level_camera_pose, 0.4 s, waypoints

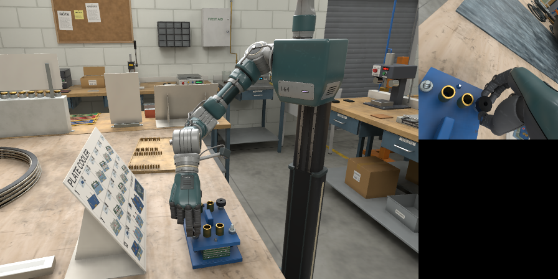R -43 456 650, 0 100 0, 3 0 -100, 21, tips 14 31 124, 24 69 125, 6 65 125, -9 40 63, -21 39 57. Base. Camera 545, 0 32 95, 100 0 0
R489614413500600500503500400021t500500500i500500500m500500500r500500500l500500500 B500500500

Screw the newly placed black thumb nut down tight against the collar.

R490614413500600499435499424007
